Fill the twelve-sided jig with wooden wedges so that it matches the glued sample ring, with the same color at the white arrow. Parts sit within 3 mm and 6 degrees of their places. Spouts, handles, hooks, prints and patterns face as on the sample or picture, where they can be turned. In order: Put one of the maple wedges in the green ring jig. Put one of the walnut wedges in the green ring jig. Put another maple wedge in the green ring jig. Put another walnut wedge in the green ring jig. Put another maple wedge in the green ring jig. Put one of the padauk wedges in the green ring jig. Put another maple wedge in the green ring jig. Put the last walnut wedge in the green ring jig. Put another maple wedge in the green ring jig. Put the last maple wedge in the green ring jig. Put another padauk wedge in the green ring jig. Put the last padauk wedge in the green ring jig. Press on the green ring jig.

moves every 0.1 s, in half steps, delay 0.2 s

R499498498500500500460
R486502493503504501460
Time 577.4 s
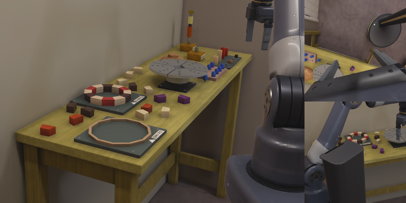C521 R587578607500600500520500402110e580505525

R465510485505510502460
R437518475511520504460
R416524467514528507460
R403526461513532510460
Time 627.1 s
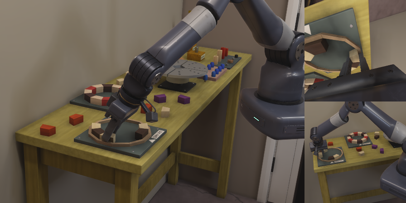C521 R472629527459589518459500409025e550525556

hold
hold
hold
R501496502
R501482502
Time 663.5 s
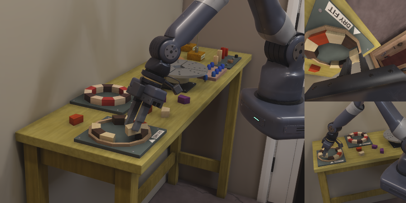C521 R487623528465590475558500419025e558508571

R505518502
R505512502
R507506501
hold
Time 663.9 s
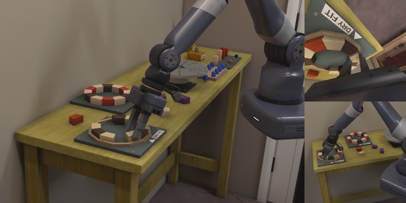C521 R488628528465590475558500419025e556511569

R503500501
hold
hold
R501498502500500500515
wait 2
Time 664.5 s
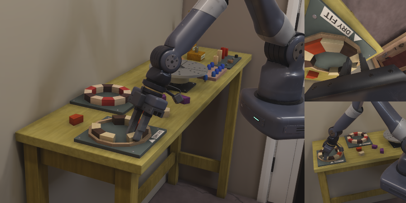C521 R489629528465590475558500418025e556511569

hold
R501496502
R503482501
R503468503500498500500
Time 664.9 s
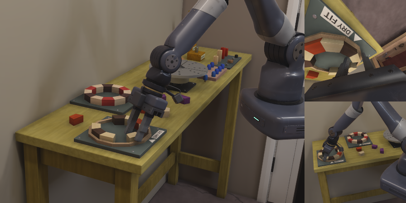C521 R489629528465590475558500418040e556511569

R511460521500492500500
R519458544498484501500
R529468568498474501500
R537480586498466501500
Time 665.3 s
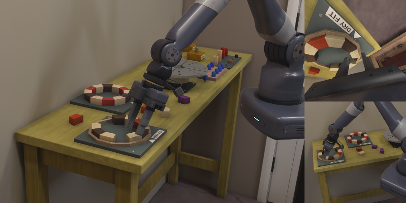C521 R489623530465590474560500420040e559507572

R540492594498464501500
R541500596499464503500
R542506593499462503500
R542508593498462501500
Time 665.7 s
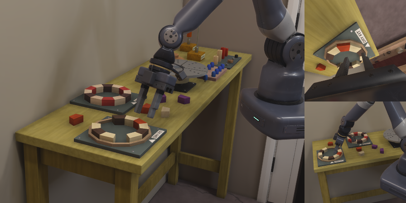C521 R497619547471590466576500435040e563501584

R540508594498462501500
R540508592499464503500
R540512587501464502500
R537514582500466500500
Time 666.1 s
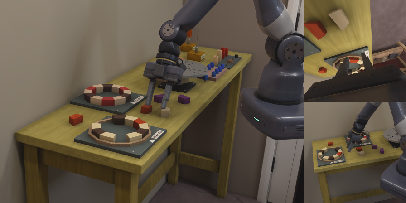C521 R506620568481589458591500459040e564499596

R530518563500474500500
R520520541500484500500
R511514519500492500500
R503504507
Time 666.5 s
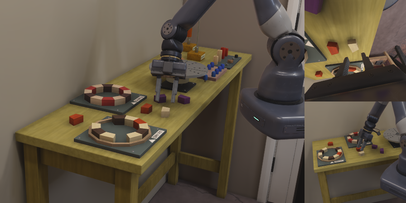C521 R514623585491588454598501482040e562500606

hold
hold
hold
hold
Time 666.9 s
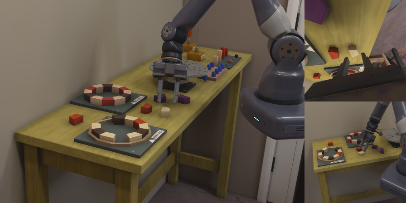C521 R515625587492588453599501486040e561501608

R500500500
R499500498
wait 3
R500510496
R499522492
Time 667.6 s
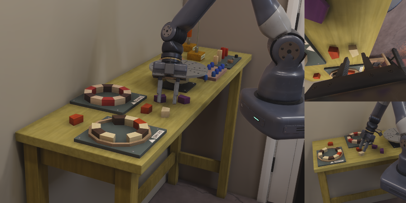C521 R515625587492588453599501485040e561501608

R499528494502498499500
R501526497
R502516499500500500500
R502508499
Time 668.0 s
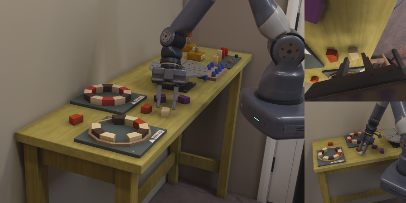C521 R514630586493588454599501486040e557503608

hold
hold
R501500502500500500481
hold
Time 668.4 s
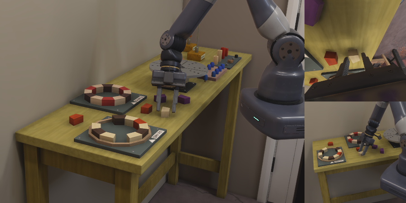C521 R515632586493588454599501486040e555505608

hold
hold
hold
hold
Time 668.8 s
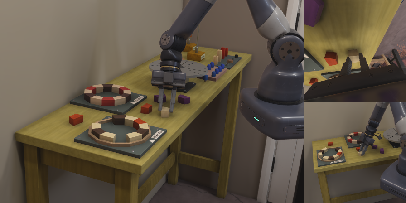C521 R514632586493588454599501486025e555505608

R502498499500500500495
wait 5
R501484502
R497468499500502500500
R484456489500508500500
R469452479500516500500
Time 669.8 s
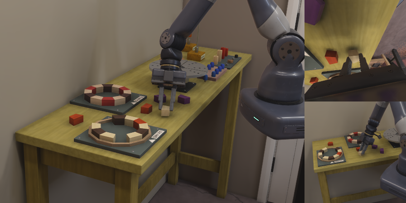C521 R514630586493588454599500486025e556504608

R450460465500526500500
R435474456498532501500
R429484452498536501500
R430490454500536500500
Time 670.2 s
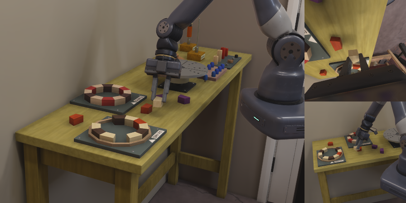C521 R506621580486589456596500471025e562500604

R429494452501536502500
R429496452499536503500
R432498453498536501500
R430498454500538500500
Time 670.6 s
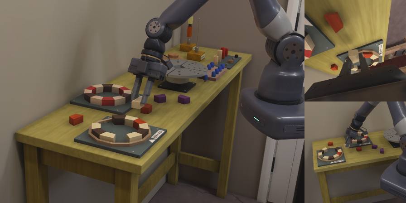C521 R490619569474588461584501446025e558502597

R433500457500536500500
R441502458500532500500
R453508468498524501500
R469512479499518503500
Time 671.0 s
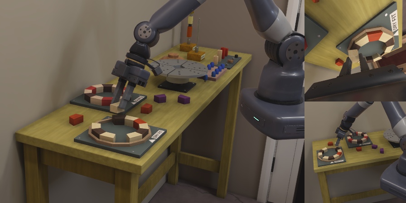C521 R474619559465588469567500425025e553507590

R483508492
R497502497500502500500
hold
hold
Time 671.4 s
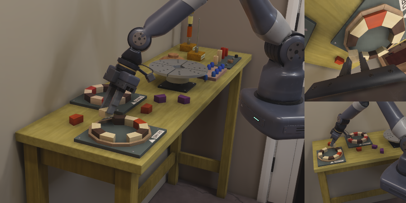C521 R468621555461588473558501419025e549511585

hold
hold
R503498503
R504496505
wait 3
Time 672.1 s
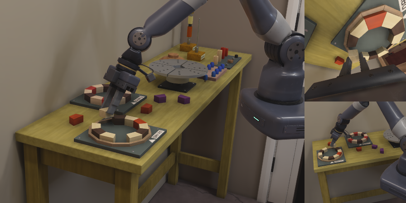C521 R468621555461588473558501419025e549511585

R502512499
R503526501499502498500
R503528503
R502522506
R502518506
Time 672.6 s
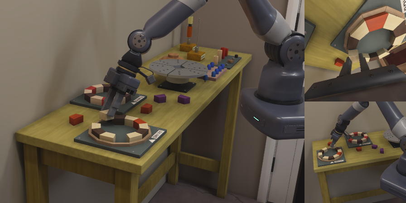C521 R469624555462588473558500418025e548512585

R502512506
R502506504
R502502504
hold
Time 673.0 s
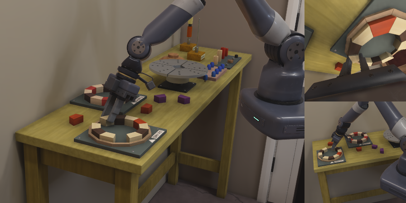C521 R469629556462588473558500418025e546514585

hold
hold
R503500501502500499515
hold
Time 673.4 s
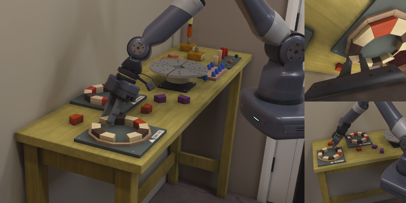C521 R469629556462588473558500418025e546514585

hold
hold
R501490502
R501476502
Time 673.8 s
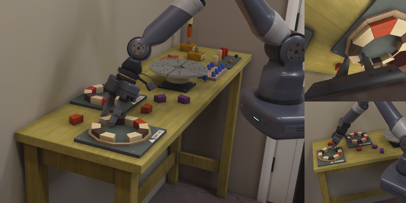C521 R469629556462589474558500418040e546515585

R506462508498498501500
R518454521498492501500
R534460540500484500500
R549474559501478502500
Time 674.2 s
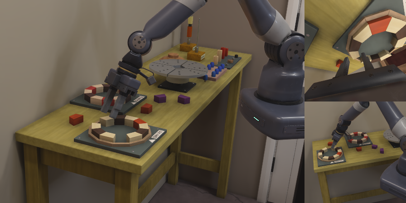C521 R470624557462588472559500419040e548512586

R558488569500474500500
R560500572500472500500
R560506574500472500500
R561510572500472500500
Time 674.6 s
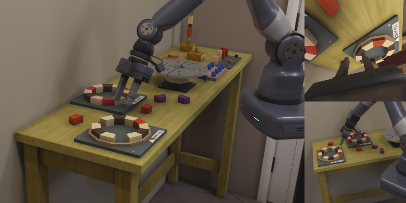C521 R480619570467588467572500430040e555505594

R561512570500472500500
R557514567500472500500
R547516558500476500500
R533520540500484500500
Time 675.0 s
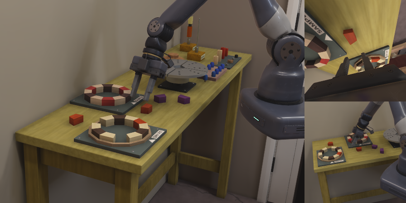C521 R494622586475588460585500447040e558502604

R520518522500492500500
hold
R503502501
hold
